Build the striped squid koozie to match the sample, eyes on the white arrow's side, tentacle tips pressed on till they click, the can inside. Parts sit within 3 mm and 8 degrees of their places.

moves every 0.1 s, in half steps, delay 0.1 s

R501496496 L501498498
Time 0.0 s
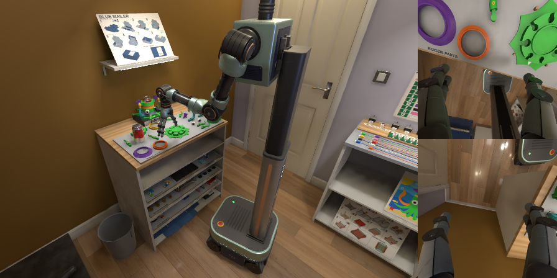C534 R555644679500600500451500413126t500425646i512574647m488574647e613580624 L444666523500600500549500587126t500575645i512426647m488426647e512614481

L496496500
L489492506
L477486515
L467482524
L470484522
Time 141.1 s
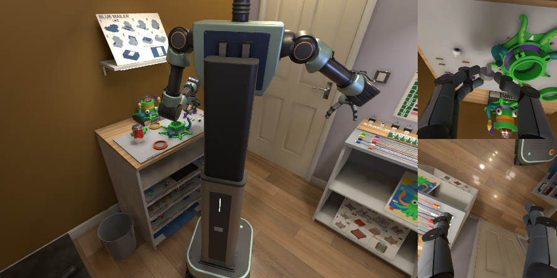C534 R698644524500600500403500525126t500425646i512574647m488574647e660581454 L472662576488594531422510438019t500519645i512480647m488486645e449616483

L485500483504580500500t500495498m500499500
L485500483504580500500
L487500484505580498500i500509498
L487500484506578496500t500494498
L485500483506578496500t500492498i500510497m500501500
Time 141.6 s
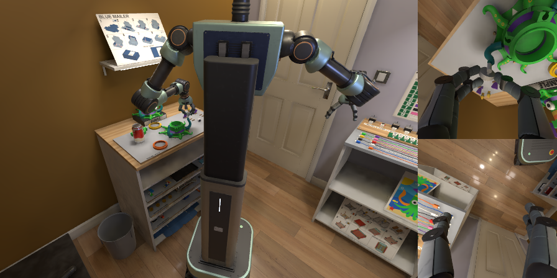C534 R698644524500600500403500525126t500425646i512574647m488574647e660581454 L469663572514593535401511509019t500519645i512480647m488485645e421598482

L485498483504580495500
L485500483504580495500t500493498
L486502481504580495500t500494498i500509497
L488506482502578494500t500495499i500508498m500499501
L489510485502578494500t500496499i500507498m500498501
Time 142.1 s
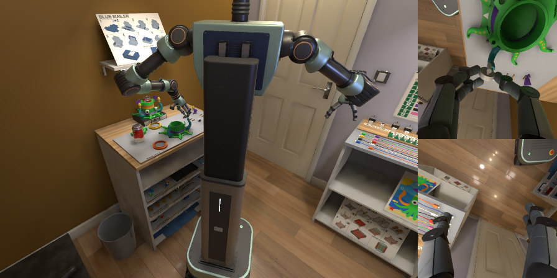C534 R698644524500600500403500525126t500425646i512574647m488574647e660581454 L466663567539590518435513575019t500519645i512480647m488486645e409585490

L491514486502572494500t500497499i500506498m500497501
L493516486500564496500t500498499
L495524490499546497500i500505498m500497500
L498534493501522498500t500498499i500504499
L498534493t500495499i500505499m500500499
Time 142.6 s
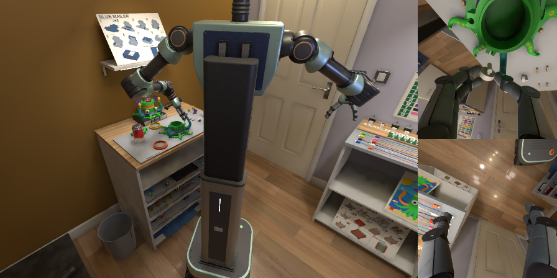C534 R698644524500600500403500524126t500425646i512574647m488574647e660581454 L465669564546588494484515598022t500521646i512481647m488483646e417595493

L498524495t500492497i500507498m500503499
L499512497t500491497i500509497m500504499
L498504499
hold
Lt500493498
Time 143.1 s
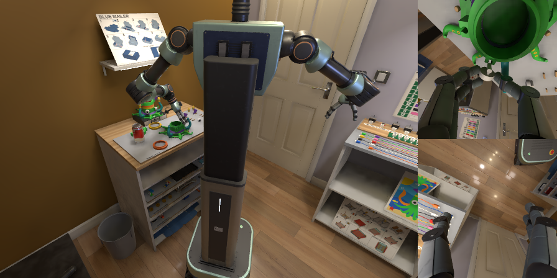C534 R698644524500600500403500525126t500425646i512574647m488574647e660581454 L464674563546588494486514598019t500519645i512480647m488486645e420598493

Lt500494498i500508498
L499500497502498501500t500495498m500499500
L497502497506496502500i500507498
L497504497t500496499
L496504499502498501500i500508498
L496504499t500494498i500509497
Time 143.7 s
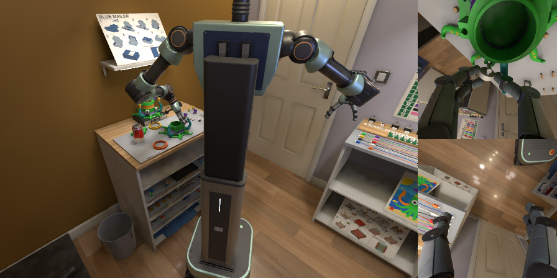C534 R698644524500600500403500525126t500425646i512574647m488574647e660581454 L464674563546589497484512598020t500519645i512480647m488485645e419597492

hold
L498502499501500503500
L500502500i500508498
L503502499502500507500
L503504497502500516500
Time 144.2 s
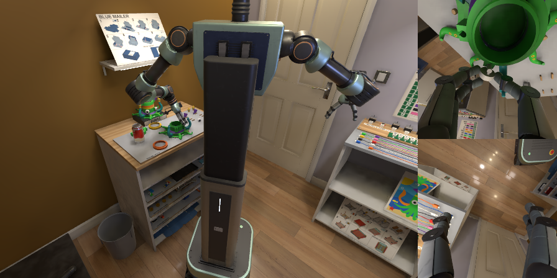C534 R698644524500600500403500525126t500425646i512574647m488574647e660581454 L464676563544590498483511598019t500519645i512480647m488485645e420598491

L503502497502500518500
hold
L501498498
hold
hold
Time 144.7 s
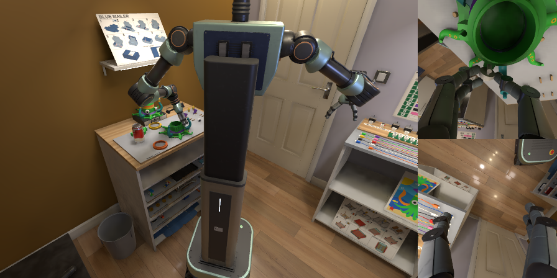C534 R698644524500600500403500524126t500425646i512574647m488574647e660581454 L465676563536593498482508598019t500519645i512480647m488485645e422600490

L501504496501500513500
L505508498503500525500
L509508499504500527500
L507508498503500525500
L503510497502500518500
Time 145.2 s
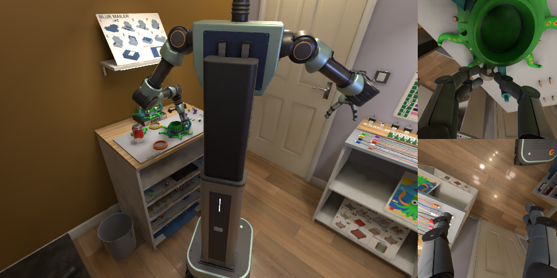C534 R698644524500600500403500525126t500425646i512574647m488574647e660581454 L466678563520598500481504598019t500519645i512480647m488485645e431607488

L500514496502500512500
L497512497
L497510497499500502500
L498508499
L498506499
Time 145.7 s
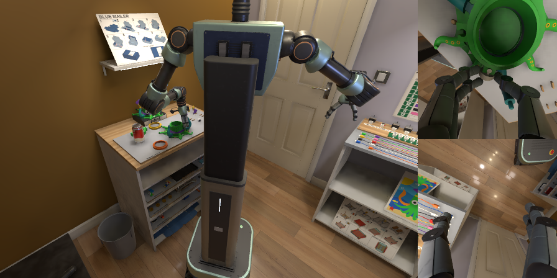C534 R698644524500600500403500525126t500425646i512574647m488574647e660581454 L466681563512599501481502598019t500519645i512480647m488485645e436610488

hold
L499500497
hold
hold
Lt500496499i500507498
Lt500499499i500502499
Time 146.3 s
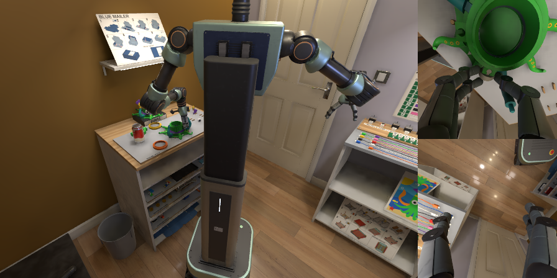C534 R698644524500600500403500525126t500425646i512574647m488574647e660581454 L466682563512599501481502598019t500519645i512480647m488485645e436610488

Lt500501500i500499500m500499500
Lt500502500i500498500m500498500
Lt500503500i500497500m500496500
Lt500504500i500496500m500495500
Lt500505500i500496500m500493501
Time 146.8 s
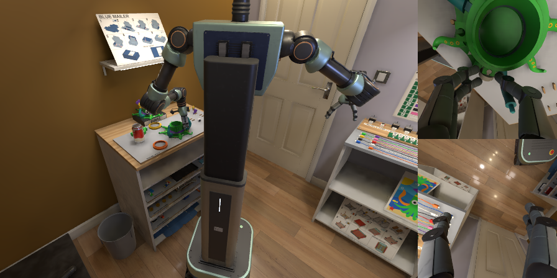C534 R698644524500600500403500525126t500425646i512574647m488574647e660581454 L466682563512599501481502598026t500523645i512477647m488482645e436610487

Lm500494501
Lm500495501
Lm500497501
Lm500498501
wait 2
L498492499
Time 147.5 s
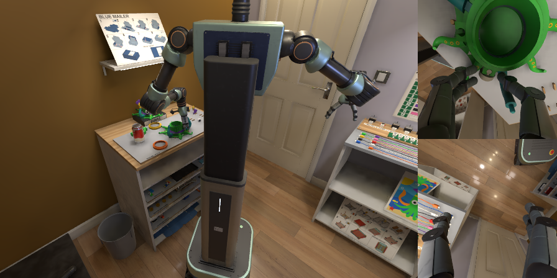C534 R698644524500600500403500525126t500425646i512574647m488574647e660581454 L466682563512599501481502598035t500526645i512474647m488475647e436610487

L498482499
L499462497
L499444497500498500500
L498438499500492500500
L500442504499482502500
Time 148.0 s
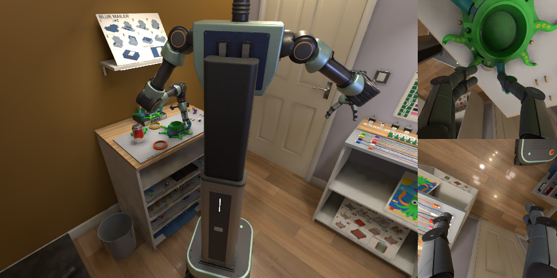C534 R698644524500600500403500525126t500425646i512574647m488574647e660581454 L466671563512599501478501598035t500526645i512474647m488475647e429606489

L507458514499476502500
L515476523499472502500
L520494531499462504500
L524508542498450506500
L530516550496436505500
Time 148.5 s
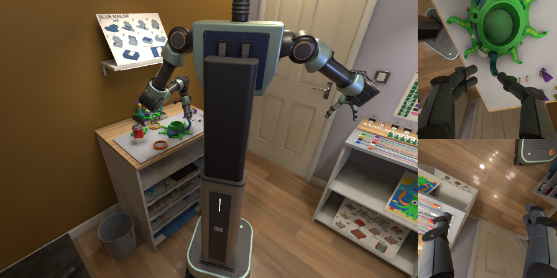C534 R698644524500600500403500525126t500425646i512574647m488574647e660581454 L470666571508600503448501585035t500526645i512474647m488475647e438611494

L534520554495424507500
L537522558493418506500
L536522557494416504500
L535524559492416503500
L533524558492420503500
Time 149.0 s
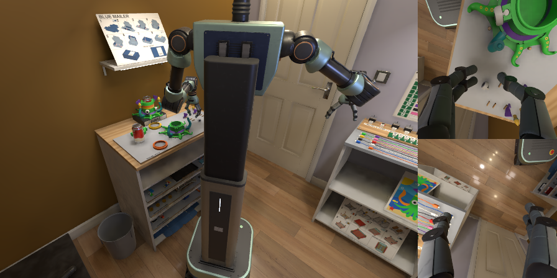C534 R698644524500600500403500524126t500425646i512574647m488574647e660581454 L480673587502600500403502526035t500526645i512474647m488475647e460616509

L532522556493432502500
L527522547496446500500
L519524538498460499500
L515528527498474499500
L507526514500486500500
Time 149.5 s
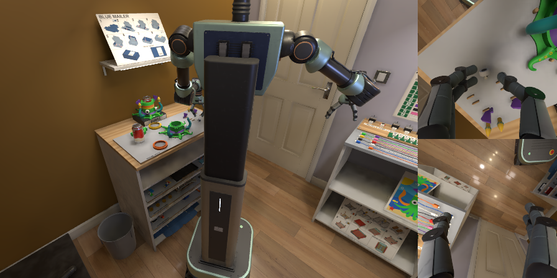C534 R698644524500600500403500524126t500425646i512574647m488574647e660581454 L487680599502600495402501479035t500526645i512474647m488475647e471612524

L502518505
L498510499
hold
hold
hold
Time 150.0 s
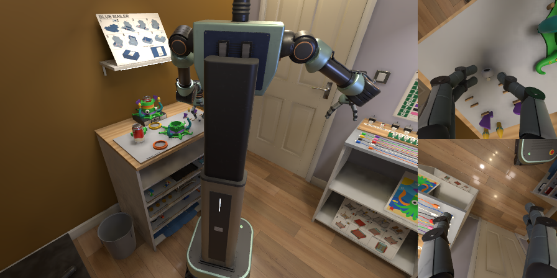C534 R698644524500600500403500525126t500425646i512574647m488574647e660581454 L488683600502600496403501476035t500526645i512474647m488475647e472612524

L496508499t500502500i500499499m500498500
L496518499
L496526499
L496528499i500499500
L499522497
